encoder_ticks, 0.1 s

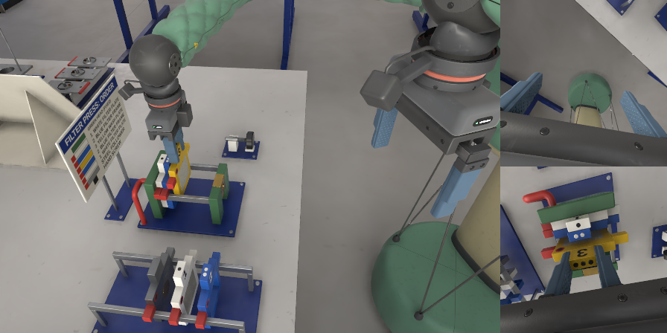R joints 97 33 -99 84 -84 86 -105, 895 -143 175, -1 0 -100, -41 -91 0, 31. L joints 114 54 -93 118 110 -98 65, 641 226 379, 0 0 -100, 0 -100 0, 110. Torso joints 580. Camera 899 466 674, -19 -70 -68, -96 29 -3
3154,2424,925,3009,1097,3022,854,31,3346,2660,994,3389,3300,933,2790,110,580

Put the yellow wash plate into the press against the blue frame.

3146,2421,908,3001,1093,3000,849,0,3348,2660,995,3388,3302,931,2789,110,578
